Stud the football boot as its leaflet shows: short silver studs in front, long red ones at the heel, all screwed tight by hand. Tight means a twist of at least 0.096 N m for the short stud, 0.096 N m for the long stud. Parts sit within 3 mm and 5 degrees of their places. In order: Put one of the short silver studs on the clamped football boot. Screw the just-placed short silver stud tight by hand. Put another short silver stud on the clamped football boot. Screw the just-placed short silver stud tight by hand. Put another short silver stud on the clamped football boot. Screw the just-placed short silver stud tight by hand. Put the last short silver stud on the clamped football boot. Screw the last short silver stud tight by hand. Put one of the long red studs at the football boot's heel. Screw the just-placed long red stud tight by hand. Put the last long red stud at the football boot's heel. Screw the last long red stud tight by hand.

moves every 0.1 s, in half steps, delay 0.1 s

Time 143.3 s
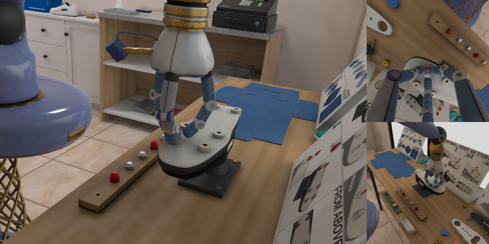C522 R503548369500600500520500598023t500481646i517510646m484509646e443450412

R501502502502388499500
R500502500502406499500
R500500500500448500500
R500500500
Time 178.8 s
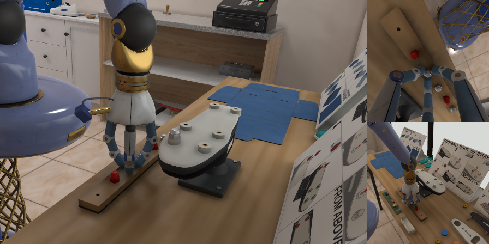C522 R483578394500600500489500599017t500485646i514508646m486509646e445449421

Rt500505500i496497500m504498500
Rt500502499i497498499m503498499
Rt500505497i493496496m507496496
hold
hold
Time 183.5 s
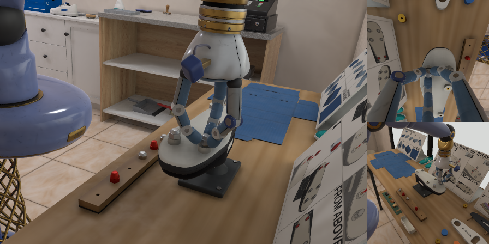C522 R515547364500600500448500585013t500487646i513507646m488508646e443459393

R500500500498612501500
R501500502498612501500
R501502502500612500500m505496497
R501502502500612500500
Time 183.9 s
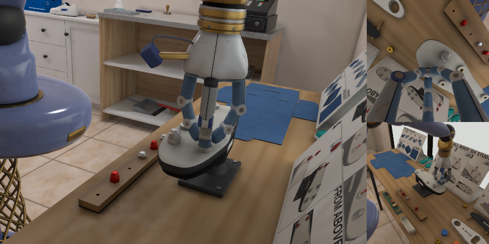C522 R514547364500600500528500596013t500486646i513507646m488508646e445458398

R500500500498612501500
R500500500498612501500
R501500502500612500500
R501500502500610500500i493498497m504496498
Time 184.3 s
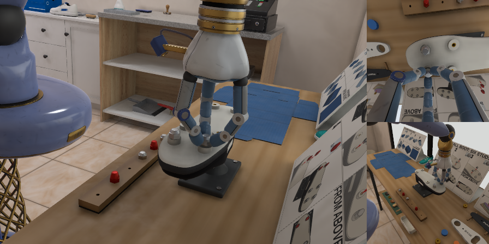C522 R514547364500600500590500543013t500486646i513506646m488507646e448457402

R500502500498612501500
R500500500498612501500
R500500500500612500500
R500500500500612500500
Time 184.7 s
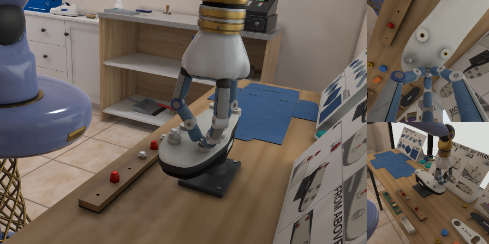C522 R514547364500600500592500462013t500486646i512507646m487507646e450457406

R500502500498612501500
R500502500498612501500
R500500500499612498500
R500500500499612498500
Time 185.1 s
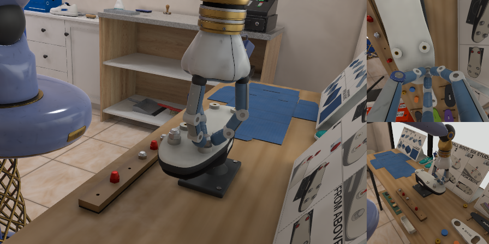C522 R514547364500600500533500406013t500486646i512507646m487507646e453457410

R500500500498612501500
R500500500498612501500
R500500500500610500500
R499500498500612500500
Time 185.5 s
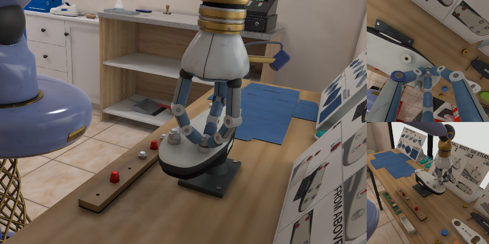C522 R514547364500600500452500412013t500486646i512507646m487507646e456458414

R500500500498612501500
R500500500498612501500
R500500500498612501500
R498500501498610501500
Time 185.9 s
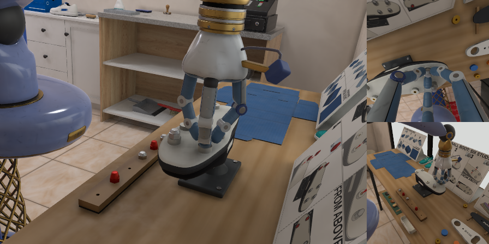C522 R514547364500600500403500477013t500486646i512507646m487507646e459460418

R498500501498612501500
R500500500500608500500
R500500500500590500500
R498502501498572501500e523516525
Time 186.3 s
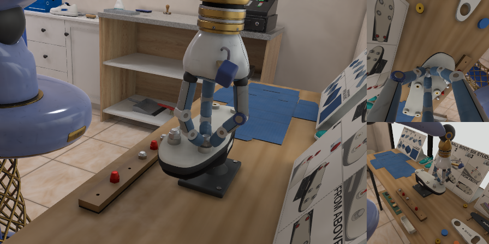C522 R514547364500600500416500554013t500486646i512507646m487507646e463462422

R497504500500564503500e553548553
R498498501500550500500e569572567
R501490502499526498500i495499498m506497497e548556546
R501488502e521526519
